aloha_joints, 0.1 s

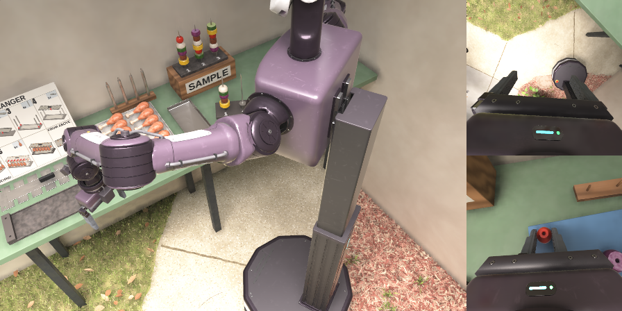R joints 50 69 -117 66 11 -20 -54, 455 -628 36, 59 -39 -71, -54 -84 1, 30. L joints -39 122 17 100 -59 20 121, 452 429 293, 0 0 -100, 0 -100 0, 110. Torso joints 947. Base. Camera -237 761 1245, 37 -54 -76, -86 -50 -7
[-0.686, 2.132, 0.295, 1.739, -1.037, 0.343, 2.109, 1.00, 0.872, 1.196, -2.049, 1.145, 0.196, -0.351, -0.950, 0.27, 0.947, 0.000, 0.000, 0.000]

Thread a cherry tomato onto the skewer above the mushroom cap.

[-0.683, 2.129, 0.294, 1.741, -1.038, 0.342, 2.108, 1.00, 0.936, 1.313, -2.034, 1.322, 0.166, -0.405, -1.020, 0.22, 0.948, 0.000, 0.000, 0.000]
